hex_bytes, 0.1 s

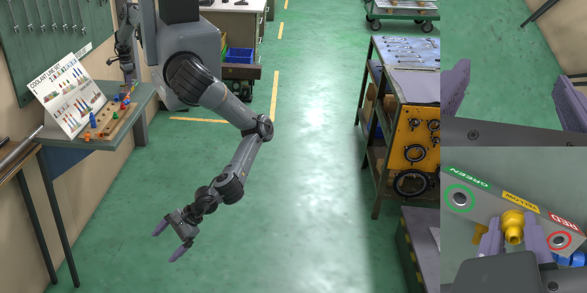R -516 939 2152, 0 100 0, 47 0 -88, 25. L -183 973 952, -64 74 -18, -57 -32 76, 94. Base. Camera 1791, 0 53 85, 100 1 0

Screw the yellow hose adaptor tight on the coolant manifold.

8008008008017FFA1FC33800800800800800800000800800800
